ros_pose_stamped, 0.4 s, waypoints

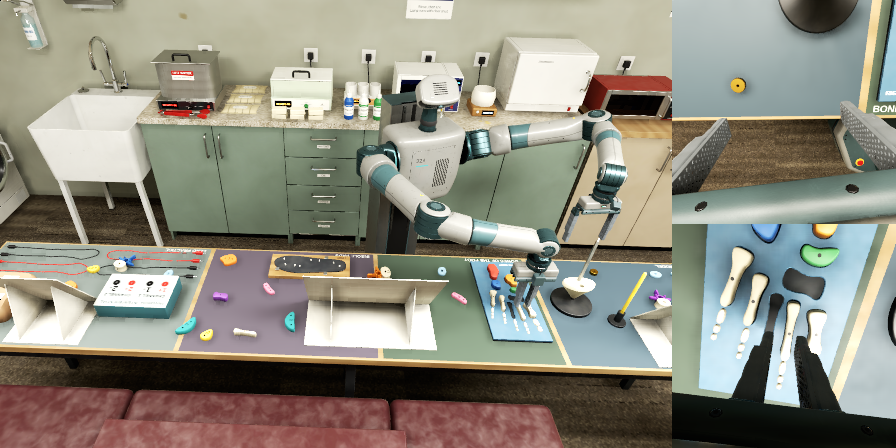R 685 69 64, 0 0 -100, 32 95 0, 25. L 564 400 166, 0 0 -100, -24 -97 0, 128. Base. Camera 1439 -879 1178, -74 28 -61, 34 94 2
right_pose: {position: {x: 0.6852, y: 0.0691, z: 0.0638}, orientation: {x: 0.161, y: 0.987, z: 0.001, w: 0.000}}
right_gripper: {position: 0.0250}
left_pose: {position: {x: 0.5638, y: 0.3999, z: 0.1660}, orientation: {x: 0.993, y: -0.121, z: 0.002, w: 0.001}}
left_gripper: {position: 0.1280}
base: {forward: 0.0000, left: 0.0000, turn_left: 0.000}

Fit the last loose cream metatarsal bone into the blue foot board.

right_pose: {position: {x: 0.6432, y: -0.0090, z: 0.1168}, orientation: {x: 0.089, y: 0.996, z: 0.001, w: 0.002}}
right_gripper: {position: 0.0324}
left_pose: {position: {x: 0.5637, y: 0.3993, z: 0.1665}, orientation: {x: 0.993, y: -0.121, z: 0.002, w: 0.000}}
base: {forward: -0.0002, left: 0.0000, turn_left: 0.000}
